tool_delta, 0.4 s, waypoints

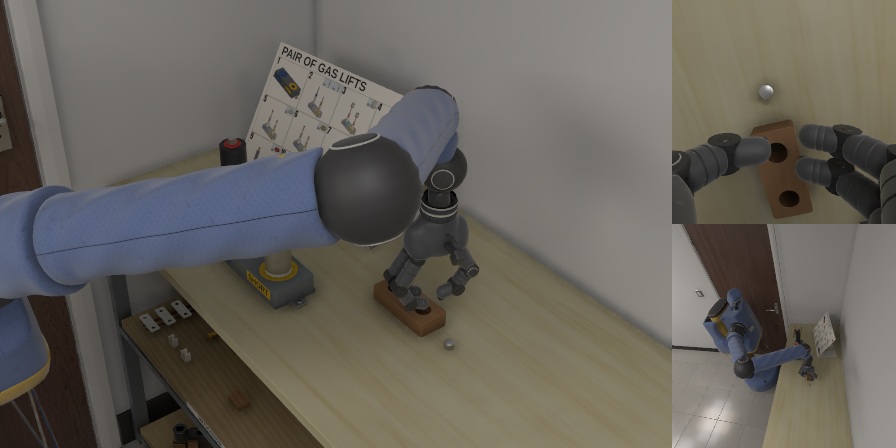R 158 1027 1257, -2 100 1, -94 -1 -33, 21, tips 0 -22 159, 15 21 160, -15 21 160. Base. Camera 1114, 0 57 82, 100 0 0

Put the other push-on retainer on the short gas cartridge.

R536472548501501486501t500501499i500500500m500500500 B500500500
